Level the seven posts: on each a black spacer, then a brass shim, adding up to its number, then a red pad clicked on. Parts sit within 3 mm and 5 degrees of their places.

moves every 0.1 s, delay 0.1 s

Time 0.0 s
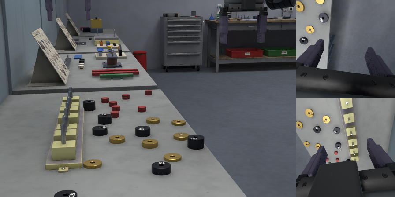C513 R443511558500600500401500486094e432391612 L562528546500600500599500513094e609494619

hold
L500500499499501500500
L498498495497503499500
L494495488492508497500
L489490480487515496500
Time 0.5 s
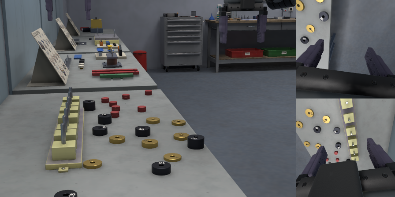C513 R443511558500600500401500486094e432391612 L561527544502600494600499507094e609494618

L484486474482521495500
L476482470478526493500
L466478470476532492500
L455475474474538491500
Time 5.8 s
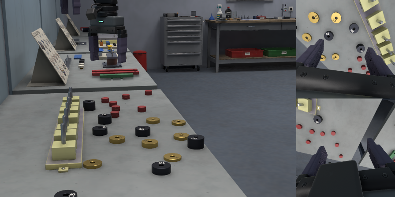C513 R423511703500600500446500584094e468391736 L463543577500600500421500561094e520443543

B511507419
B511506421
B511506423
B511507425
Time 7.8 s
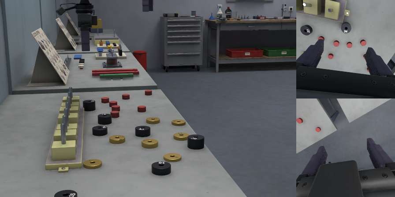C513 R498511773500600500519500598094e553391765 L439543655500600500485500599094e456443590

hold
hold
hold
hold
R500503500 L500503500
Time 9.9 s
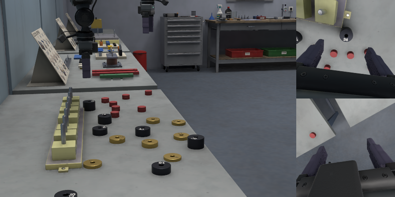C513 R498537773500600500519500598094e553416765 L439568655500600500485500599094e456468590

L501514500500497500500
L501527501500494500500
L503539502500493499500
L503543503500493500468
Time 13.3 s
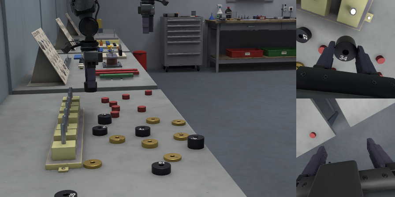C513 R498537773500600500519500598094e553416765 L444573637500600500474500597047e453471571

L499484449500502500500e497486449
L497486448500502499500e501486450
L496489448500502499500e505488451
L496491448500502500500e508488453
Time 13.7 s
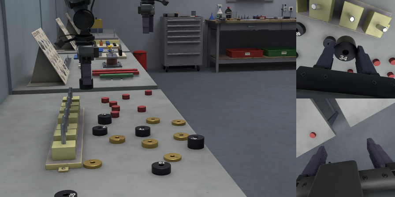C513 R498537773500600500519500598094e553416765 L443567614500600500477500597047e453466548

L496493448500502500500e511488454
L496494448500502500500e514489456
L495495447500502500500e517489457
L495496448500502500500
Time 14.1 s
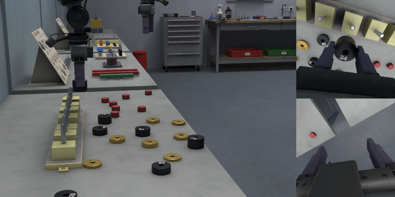C513 R498537773500600500519500598094e553416765 L441565591500600501480499598047e459461528

L495498448499502500500
L494499448499502500500
L494501451500502500500
L495503455500502500500
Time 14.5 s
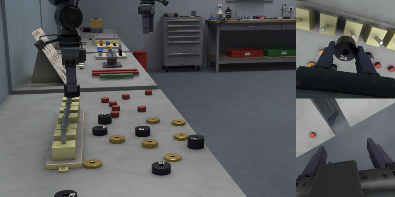C513 R498537773500600500519500598094e553416765 L439565568500600500483500599047e469458512

L496506465500502500500
L497507477500502500500
L498504490
hold
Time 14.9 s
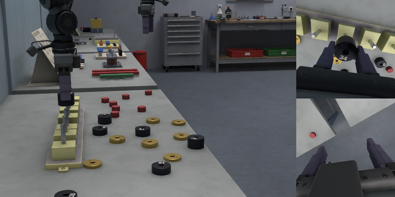C513 R498537773500600500519500598094e553416765 L437568557500600500486500599047e474458507

L499499500
hold
hold
L500502500
L500506501
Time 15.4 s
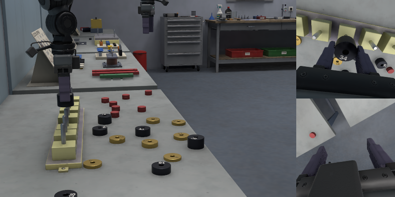C513 R498537773500600500519500598094e553416765 L437568557500600500486500599047e474459507

L500508501
L499509500e496503505
L499514499e495503506
L500519500
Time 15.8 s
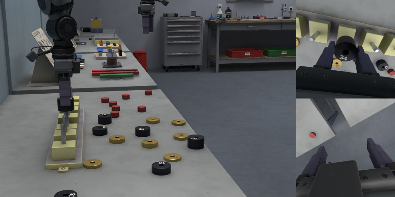C513 R498537773500600500519500598094e552416765 L437573557500600500486500599047e472460509

L500522500
L500521500
L500514500
L500507499
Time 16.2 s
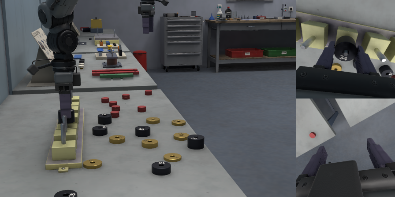C513 R498537773500600500519500598094e553416765 L437583557500600500486500599047e471465512

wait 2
L500499500
hold
L500500500500500500515
hold
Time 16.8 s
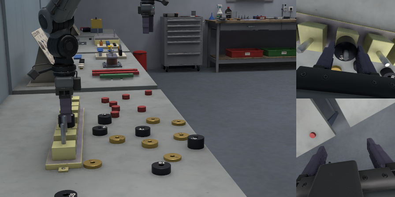C513 R498537773500600500519500598094e553416765 L437584557500600500486500599047e470465513

hold
hold
L500498500
L504488501
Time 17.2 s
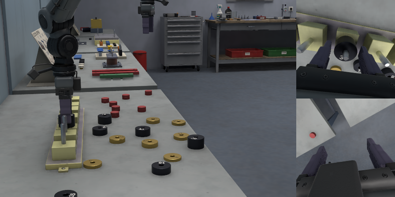C513 R498537773500600500519500598094e553416765 L437584557500600500486500599062e471465512

L511479503
L526484508
L540494513
L547505515
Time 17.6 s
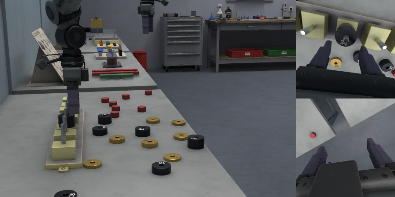C513 R498537773500600500519500598094e553416765 L448577561500600500486500599062e474463508

L547511515
L546514515e501510502
L546515515
L546515515
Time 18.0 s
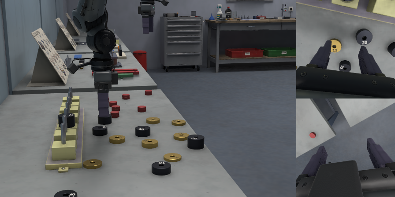C513 R498537773500600500519500598094e553416765 L468583567500600500486500599062e475468508

L546514515
L544513514
L540513512
L530513510
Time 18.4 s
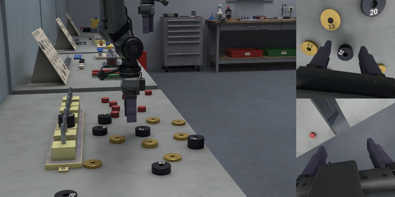C513 R498537773500600500519500598094e552416765 L488589573500600500486500599062e476476511

L518512506e498511509
L508507502
hold
L501500500
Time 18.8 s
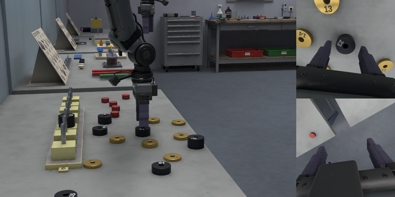C513 R498537773500600500519500598094e552416765 L493592574500600500486500599062e475479513

hold
hold
hold
L500512500
L500523500500500500460
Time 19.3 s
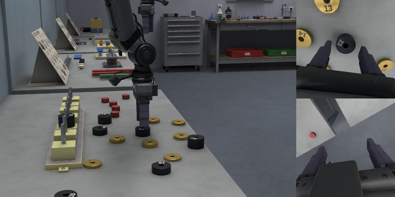C513 R498537773500600500519500598094e553416765 L493595575500600500486500599062e476480514

L500519500500500500460
L499508500500500500460
hold
L500500500500500500460
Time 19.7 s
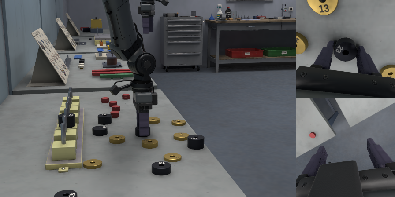C513 R498537773500600500519500598094e553416765 L493600575500600500486500599047e476483516

L500500500500500500490
L500500500500500500490
L500500500500500500490
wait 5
L493488500
L484476500
L471469501
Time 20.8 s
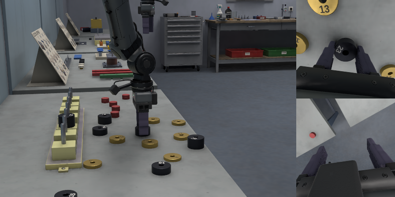C513 R498537773500600500519500598094e553416765 L491596575500600500486500599047e475480514

L462467502
L457469502e489476500
L455472501e489477502
L453474502
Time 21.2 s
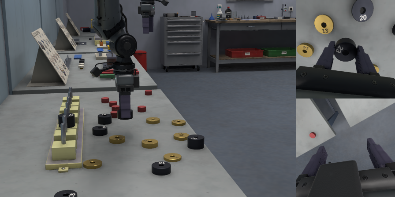C513 R498537773500600500519500598094e553416765 L474583575500600500486500599047e471470513

L452476502
L452479502
L452481502
L452484502
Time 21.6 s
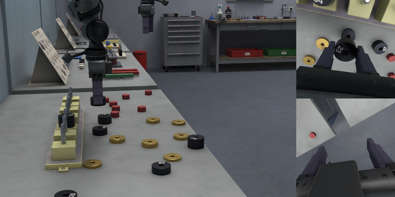C513 R498537773500600500519500598094e553416765 L453573576501600500486500599047e467464516

L455489502e488491514
L466497501e490495513
L478503501
L490503500500500501500
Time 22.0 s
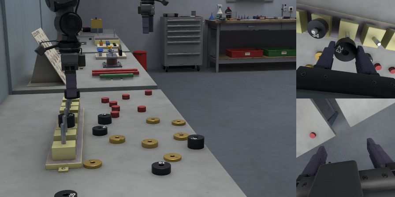C513 R498537773500600500519500598094e552416765 L436570577501600500486500599047e463462522

hold
L499499500
hold
L500500500
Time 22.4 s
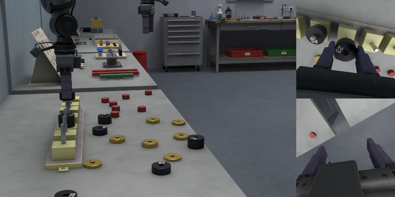C513 R498537773500600500519500598094e553416765 L434571577500600500486500599047e463462522

L500503499
L500507499
L499509500
L500511500
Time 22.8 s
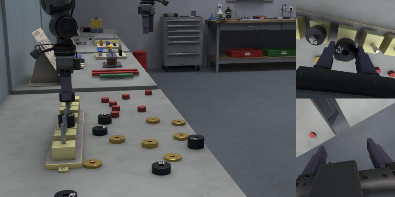C513 R498537773500600500519500598094e553416765 L434573577500600500486500599047e463464523

L500519500
L500526500
L500520500
L500509500
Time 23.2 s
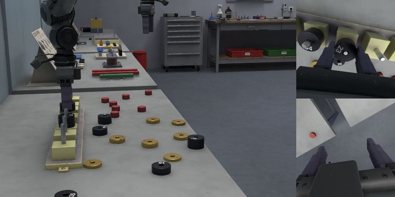C513 R498537773500600500519500598094e552416765 L434582577500600500486500599047e463469525

L500502500
hold
hold
L500500500500500500515
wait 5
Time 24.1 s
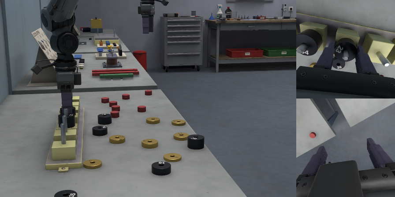C513 R498537773500600500519500598094e553416765 L434584577500600500486500599047e463469526

hold
hold
L505496500
L513489501
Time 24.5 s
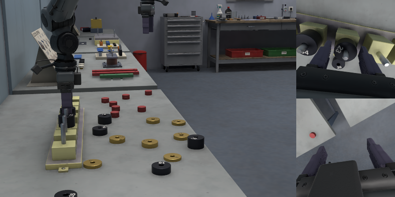C513 R498537773500600500519500598094e553416765 L435584577500600500486500599062e463469525

L525490502
L538502502e506500490
L543515502
L539523503
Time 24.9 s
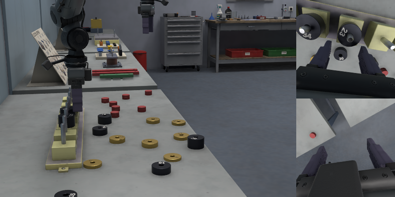C513 R498537773500600500519500598094e553416765 L448582578500600500486500599062e465469521

L529525502
L518522502
L508515501
hold
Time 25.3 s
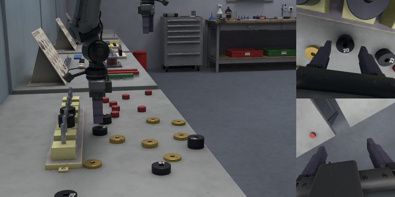C513 R498537773500600500519500598094e553416765 L459592579500600500486500599062e467475522

L500501499
hold
L500500500
L500507501
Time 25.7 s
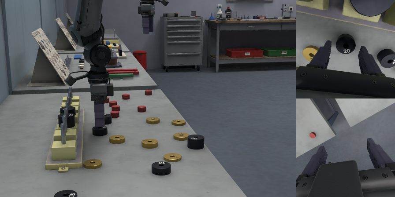C513 R498537773500600500519500598094e553416765 L459593578500600500486500599062e467475522

L500519500
L500521499500500500460
L500513500500500500460
L499504500500500500460
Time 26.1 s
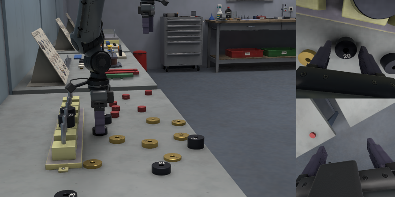C513 R498537773500600500519500598094e553416765 L459600578500600500486500599062e467479524

L500501500
L500500500500500500460
L501500500500500500460
L501500500500500500490
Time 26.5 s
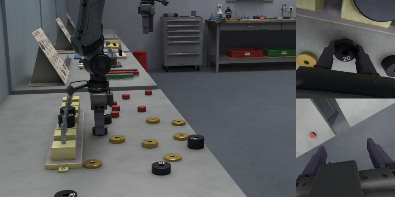C513 R498537773500600500519500598094e553416765 L459600578500600500486500599047e467479524

L500500500500500500490
L500500500500500500490
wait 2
L499488503
L498475507
L491467515
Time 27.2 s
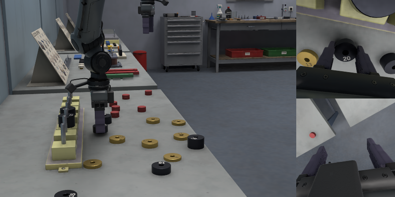C513 R498537773500600500519500598094e553416765 L459595580500600500486500599047e467477523

L486465523e486483512
L481466530
L477470531
L475475532
